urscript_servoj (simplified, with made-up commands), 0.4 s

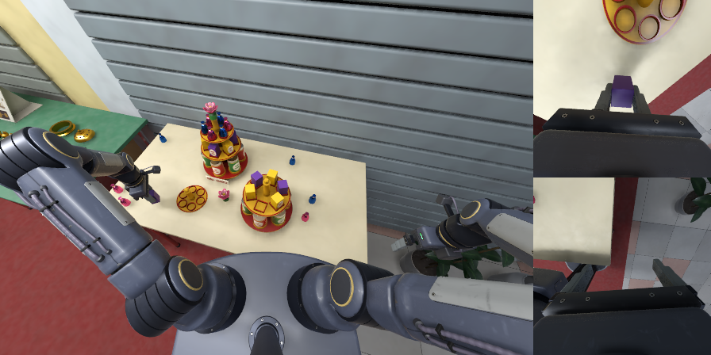R joints 10 -11 -42 129 -27 47 -33, 177 -438 221, 0 0 -100, -7 -100 0, 110. L joints 33 42 -8 87 -16 40 -97, 429 496 73, 0 0 -100, -94 -35 0, 33. Torso joints 573. Base. Head 0 56. Camera 43 1 794, 56 0 -83, 0 -100 0
right: servoj([0.1830, -0.1994, -0.7400, 2.2457, -0.4780, 0.8124, -0.5690])
right: rq_move(0)
left: servoj([0.5791, 0.7372, -0.1401, 1.5099, -0.2806, 0.6972, -1.6915])
left: rq_move(178)
set_torso([0.573])
set_base([0.000, 0.000, 0.0000])
set_head([0.0004, 0.9789])

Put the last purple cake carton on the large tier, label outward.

right: servoj([0.1826, -0.1984, -0.7401, 2.2454, -0.4773, 0.8121, -0.5691])
left: servoj([0.5746, 0.6931, -0.1332, 1.5183, -0.2776, 0.7303, -1.6971])
left: rq_move(185)
set_base([0.000, 0.000, 0.0002])
set_head([-0.0009, 0.9785])
